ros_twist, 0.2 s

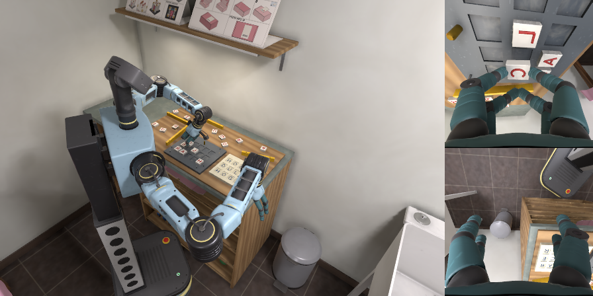R 392 -344 163, 0 0 -100, -50 86 0, 112, tips 19 -66 131, 19 66 131, -19 66 131, -19 -66 131. L 358 241 73, -28 33 -90, -84 -53 7, 27, tips 19 20 129, 19 -23 131, -19 -5 126, -19 4 126. Base. Camera -15 -844 967, 37 68 -64, 90 -44 5

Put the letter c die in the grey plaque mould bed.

right_twist: {linear: {x: 0.000, y: 0.000, z: 0.000}, angular: {x: 0.00, y: 0.00, z: 0.00}}
right_gripper: {position: 0.112}
right_thumb: {thumb_x: 0.000, thumb_y: 0.000, thumb_z: 0.000}
right_index: {index_x: 0.000, index_y: 0.000, index_z: 0.000}
right_middle: {middle_x: 0.000, middle_y: 0.000, middle_z: 0.000}
right_ring: {ring_x: 0.000, ring_y: 0.000, ring_z: 0.000}
left_twist: {linear: {x: -0.009, y: -0.007, z: -0.007}, angular: {x: 0.00, y: 0.02, z: -0.23}}
left_gripper: {position: 0.012}
left_thumb: {thumb_x: 0.000, thumb_y: 0.000, thumb_z: 0.000}
left_index: {index_x: 0.000, index_y: 0.000, index_z: -0.005}
left_middle: {middle_x: 0.000, middle_y: 0.000, middle_z: 0.000}
left_ring: {ring_x: 0.000, ring_y: 0.000, ring_z: 0.000}
cmd_vel: {linear: {x: 0.000, y: 0.000}, angular: {z: 0.00}}
